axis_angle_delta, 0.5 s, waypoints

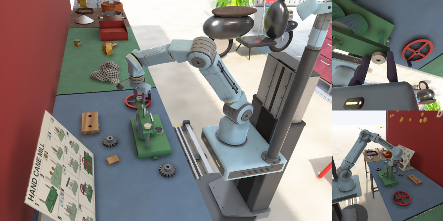R 530 -172 966, 0 -2 -100, 61 -79 1, 41. Base. Camera 689 934 1650, -23 -79 -57, -97 24 5

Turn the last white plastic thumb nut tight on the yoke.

position: 0.7 2.0 0.0; rotation: -0.01 0.00 1.00 66.7
base: 0.0 0.0 0.0
